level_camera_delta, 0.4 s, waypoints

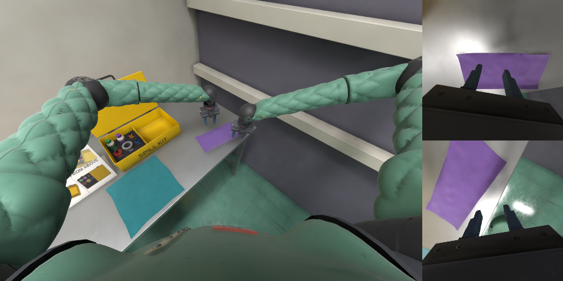R 159 652 537, -8 99 14, 99 10 -14, 47. L -7 651 647, 2 100 -4, 95 -1 31, 46. Base. Head -5 52. Camera 753, 0 79 61, 100 0 0

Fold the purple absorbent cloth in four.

R478499499501445491503 L511500525494481498504 B500500500
